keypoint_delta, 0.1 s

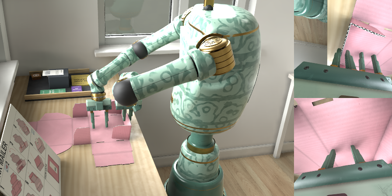R -187 822 1347, 7 95 -30, 98 0 22, 49. L -63 771 1335, -6 97 24, -98 -1 -22, 15. Base. Camera 839, 2 45 89, 100 -4 0

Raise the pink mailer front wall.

R501506500499501499508500501 L499506499525501506496499500 B500500500
